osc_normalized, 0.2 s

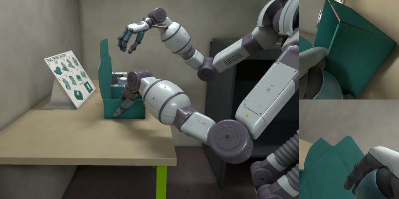R 825 -164 1090, 40 13 -91, 51 79 34, 26, tips 21 35 153, 30 81 155, 6 81 155. L 817 57 807, 57 14 -81, -24 97 -1, 3, tips 20 -51 151, 29 -74 153, 5 -75 155. Base. Camera 441 1116 1217, 19 -94 -29, -98 -20 1

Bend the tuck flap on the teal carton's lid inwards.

[0.045, 0.081, 0.158, 0.124, -0.007, -0.194, 0.56, 0.000, 0.000, 0.000, 0.000, 0.000, 0.000, 0.000, 0.000, 0.000, 0.000, 0.000, 0.000, 0.000, 0.000, 0.000, 0.99, 0.000, 0.000, 0.000, 0.000, 0.000, 0.000, 0.000, 0.000, 0.000, 0.000, 0.000, 0.000]
